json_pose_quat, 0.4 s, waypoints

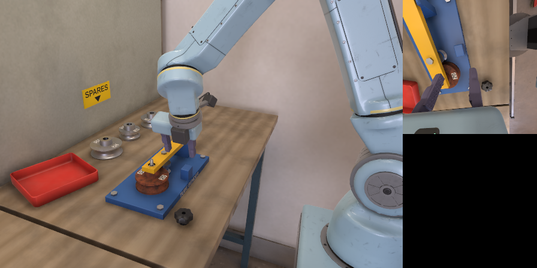R 450 -24 116, -1 -28 -96, -100 3 0, 51. Base. Camera 227 547 446, 30 -86 -42, -94 -34 4
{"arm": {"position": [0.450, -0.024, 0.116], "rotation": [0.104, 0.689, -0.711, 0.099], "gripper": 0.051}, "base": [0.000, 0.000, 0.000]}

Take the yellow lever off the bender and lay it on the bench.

{"arm": {"position": [0.510, -0.133, 0.122], "rotation": [0.215, 0.663, -0.685, 0.211], "gripper": 0.049}}
